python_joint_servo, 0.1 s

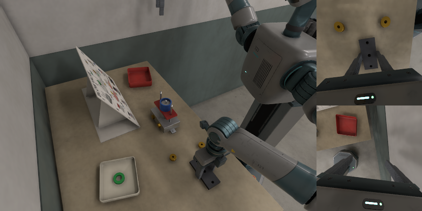R joints -18 131 26 87 128 -94 14, 522 -499 347, 0 0 -100, 0 -100 0, 128. L joints 100 68 -105 127 89 -83 -11, 463 355 15, 0 0 -100, -94 -34 0, 56. Torso joints 630. Base. Camera 705 638 694, -12 -70 -71, -99 15 2
right.servo_j([-0.310, 2.282, 0.447, 1.513, 2.240, -1.641, 0.241])
right.gripper.move(0.128)
left.servo_j([1.737, 1.183, -1.838, 2.221, 1.550, -1.444, -0.192])
left.gripper.move(0.056)
torso.move(0.630)
base.move(0.000, 0.000, 0.000)

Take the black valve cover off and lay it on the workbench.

left.servo_j([1.736, 1.182, -1.837, 2.218, 1.551, -1.443, -0.194])
left.gripper.move(0.046)
